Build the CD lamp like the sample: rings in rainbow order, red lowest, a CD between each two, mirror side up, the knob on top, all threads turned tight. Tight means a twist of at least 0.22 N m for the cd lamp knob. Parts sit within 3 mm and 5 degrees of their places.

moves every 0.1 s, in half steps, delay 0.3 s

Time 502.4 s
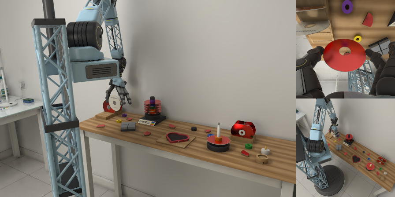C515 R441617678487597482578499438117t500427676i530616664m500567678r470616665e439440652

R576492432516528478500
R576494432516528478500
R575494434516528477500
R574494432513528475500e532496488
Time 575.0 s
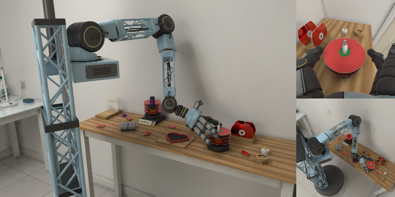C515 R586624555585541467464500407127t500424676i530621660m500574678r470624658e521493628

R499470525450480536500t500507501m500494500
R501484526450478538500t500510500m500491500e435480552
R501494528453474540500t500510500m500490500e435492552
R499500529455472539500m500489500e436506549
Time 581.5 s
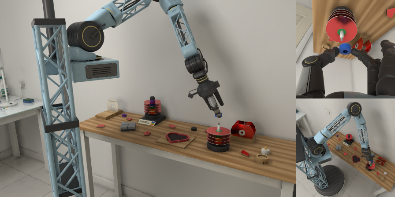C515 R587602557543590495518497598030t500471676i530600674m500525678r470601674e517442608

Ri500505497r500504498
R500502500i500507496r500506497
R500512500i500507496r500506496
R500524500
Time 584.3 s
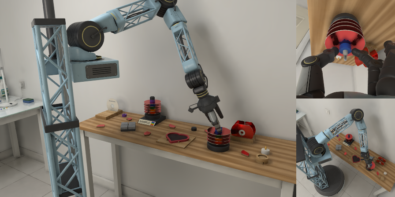C515 R587621555543590495518497598035t500469676i530607670m500527678r470607670e524462614

R500490500t500498500i500510493m500504500r500511492
R500470500t500494500i500507495m500506500r500507494
R495446505t500491500i500504497m500509500r500504497e480446492
R483426516t500489500m500511500r500502498e464422493
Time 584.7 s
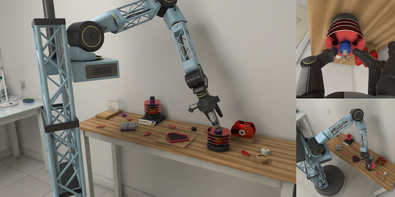C515 R587621555543590495518497598040t500467676i530617663m500530678r470616664e524462614

R466422533t500488500m500511500e447414502
R449428551t500488500i500501499m500512500e434418517
R435442562500500502500t500488500m500512500e425432531
R428454571502502502500t500488500m500512500r500503497
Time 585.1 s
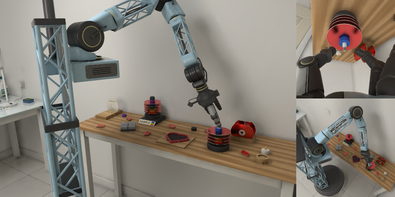C515 R586611556543590495518497598056t500459676i530624658m500539678r470625657e520452613

R425466574504506501500t500487500m500511500r500503497
R423474576506510501500t500487500m500511500
R421482577511512502500t500487500m500511500r500503497
R420486579515516503500t500488500m500512500r500503497
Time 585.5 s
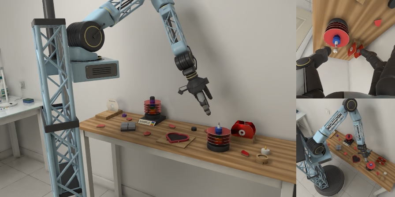C515 R573598569543590496518496598084t500446676i530625657m500553678r470620661e505437618

R419490577517522505500t500487500m500511500r500503497
R422492579520528506500t500489500m500509500r500503497
R422496579522530508500
R422498579522532508500t500497499m500502499e457468498
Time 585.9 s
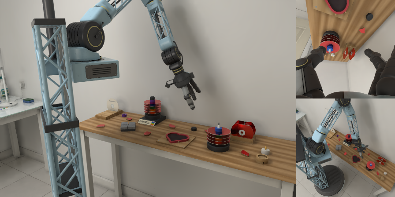C515 R557593585542591498527489596113t500431676i530625657m500567679r470618663e490428624

R421498577522532508500r500506495e457472500
R420500579520532510500r500506495e463474497
R419502577520532510500
R421504577519534513500r500505496
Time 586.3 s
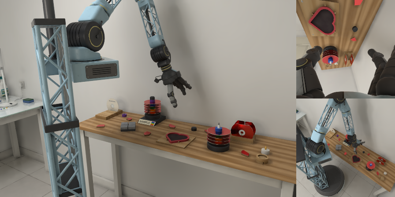C515 R541592601538592503547477585131t500422676i530625657m500576679r470616665e479421624

R422504579517534513500r500505496
R422504580517534513500r500505496
R422506579515532513500r500504496
R422506579515534513500
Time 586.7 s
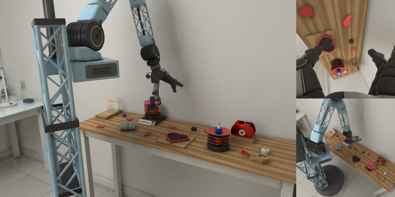C515 R524593618533594508568470567131t500422676i530625657m500576678r470619662e470416625

R421508577513534514500r500503497
R422508579511534514500r500505496
R422508579509534515500
R420508579509534515500r500502498
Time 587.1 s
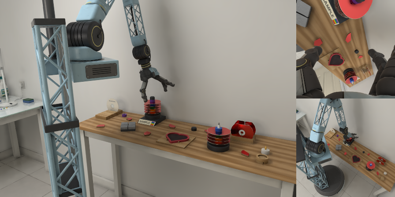C515 R507594634527596510585471544131t500422676i530625657m500576678r470622660e463415626

R420508579509534513500
R422508579507534513500
R422510579507536513500
R422510579505536513500
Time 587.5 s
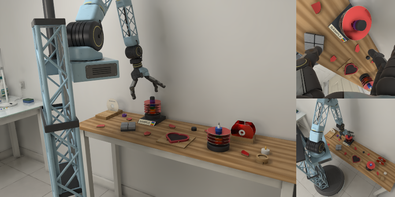C515 R491596651521597511596477519131t500421676i530625657m500576678r470625657e454415630

R421512577503534514500
R420510579502534512500
R420512579502536512500
R420512579502536510500
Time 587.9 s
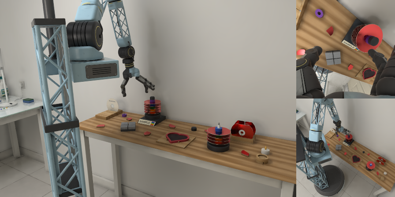C515 R475598667515598510599486492131t500421676i530625657m500576678r470625657e441419636

R421514577500532510500e421538526
R422514579500528508500e421540524
R424516578499524506500e421546522
R421518577499518504500e422550519
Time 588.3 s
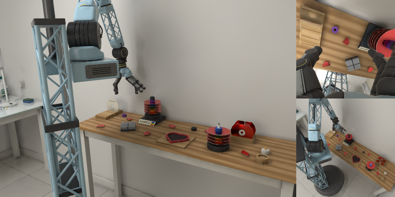C515 R458600684509599508594494466131t500421676i530625657m500576678r470625657e424425642

R423522574500512502500e430552518
R428524569500508502500e438552518
R444528556e454548517
R462528536
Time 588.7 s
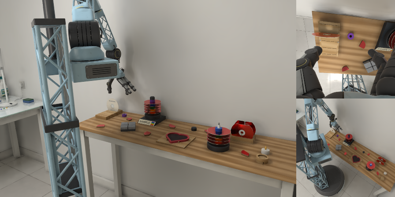C515 R444603698506600505587497451131t500421675i530625657m500576678r470625657e407435647

R483520518
R495508505
hold
hold
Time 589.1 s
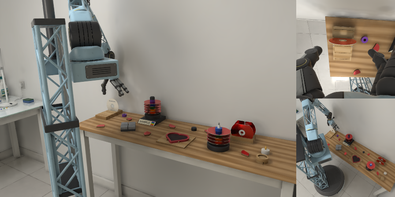C515 R429610712506600504584498446131t500421675i530625657m500576678r470625657e396445650

hold
hold
hold
hold
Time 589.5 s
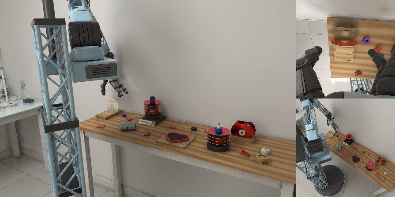C515 R429611713505600505585498447131t500421675i530625657m500576678r470625657e396446651

hold
R502514500
R504534501
R504558501
R502570502500502500500
R502570500
R500560500
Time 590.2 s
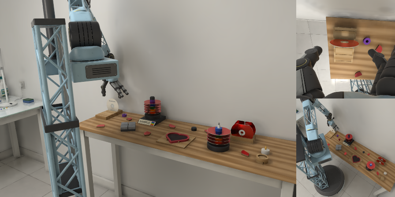C515 R429614713505600505585498447131t500421675i530625657m500576678r470625657e397448652

R500544500
R500530500
R500516500
hold
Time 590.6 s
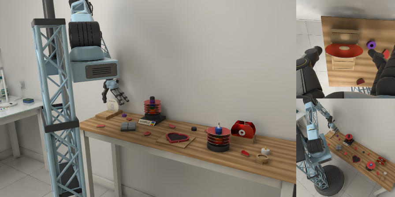C515 R429628714505600504584498446131t500421675i530625657m500576678r470625657e399459658

hold
hold
R500498498t500504500m500496500
Rt500508500m500494500
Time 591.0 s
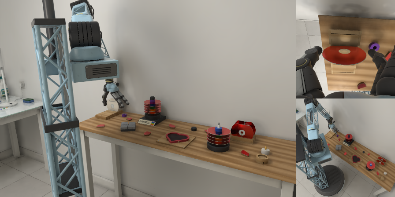C515 R429632714505600505584498446131t500421675i530625657m500576678r470625657e400462659

R498498498500498500500t500510500m500494500
Rt500503500m500494500
Rt500497501m500497501
Rt500497501i500497503m500497501r500496503
Rt500501501i500496504m500496501r500495505
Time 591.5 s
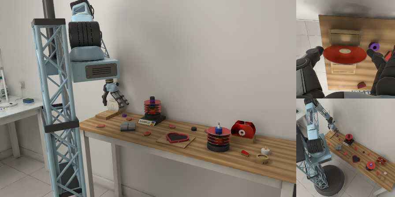C515 R429632714505600505584498446120t500428675i530625657m500571678r470625657e400462659

Rm500496500r500494505
Rt500503500r500495504
Rt500503500i500498501m500497500
Rr500498502
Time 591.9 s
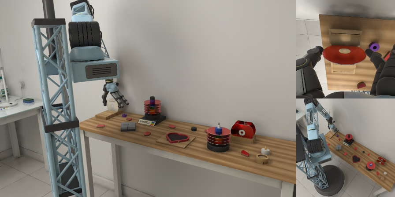C515 R429632714505600505585498447119t500425676i530623659m500567678r470622660e400462659

Ri500498502
Ri500496503m500496500r500498501
Rr500502498
Ri500500499r500502498
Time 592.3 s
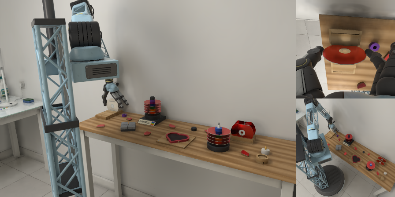C515 R429632714505600505585498447117t500427676i530619662m500567678r470617663e400462659

Rr500499500
R502488498
R502474498
R500464500
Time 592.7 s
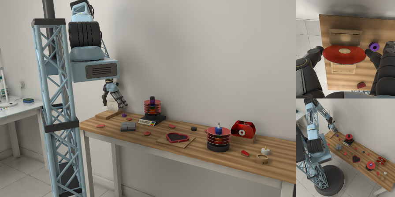C515 R429632714505600505585498447116t500426676i530612668m500566678r470617663e400462659

R500460500
R500446500
R504428497
R510408488502504500500
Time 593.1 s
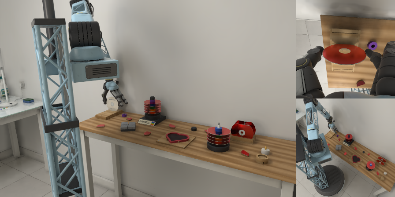C515 R429628713505600505585498447116t500426676i530613666m500566678r470615664e399458657

R519396480504506497500
R532398467505510495500
R542406455509514494500
R554418445511518492500
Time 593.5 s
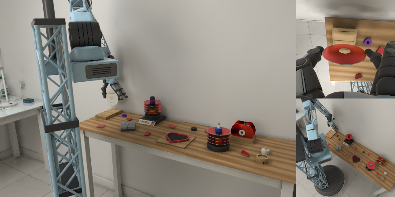C515 R429616713505600505584498446116t500426676i530613666m500566678r470615664e398447652

R563430435512522489500
R567446428513526485500
R569458425515528483500
R571468425515530481500
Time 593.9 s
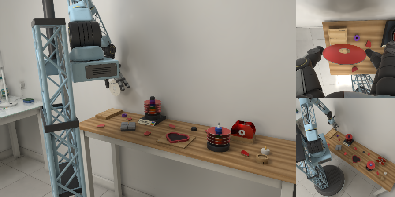C515 R438594704510599512578499438117t500426676i530613666m500566678r470615664e399429641

R573474427514532479500
R573482427514532479500
R573486425514532477500
R575492424512532477500
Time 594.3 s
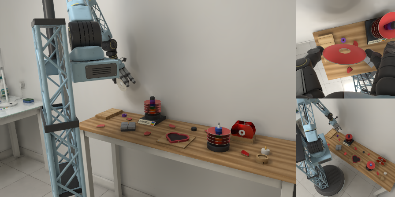C515 R453584689524595519565499424117t500426676i530613666m500566678r470615664e399418631

R573496425510532476500
R573500425510532476500
R573502427507532474500
R575504426507532474500
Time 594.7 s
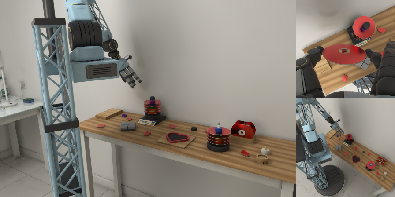C515 R468580674542588521546500411117t500426676i530613666m500566678r470615664e396416628

R573506427505530473500
R573508427503532473500
R574510429503532473500
R571512427501532473500e448606549
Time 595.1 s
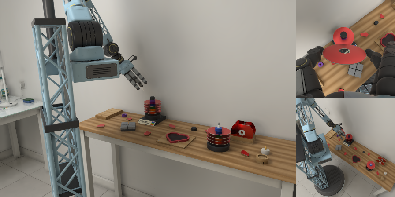C515 R483580658560579515525500403117t500426676i530613666m500566678r470615664e390422632

R575514426499530474500e453616550
R576516428499530474500e482610552
R574516429497532474500e498606551
R576518428495532474500
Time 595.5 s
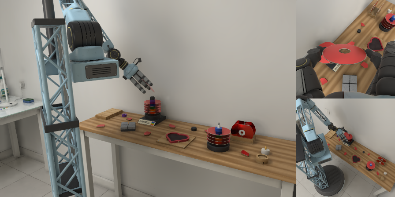C515 R499581643575566501502499400117t500426676i530613666m500566678r470615664e383439641

R576518428495532474500
R576518428493530475500
R578516428491530477500
R576516428491532477500
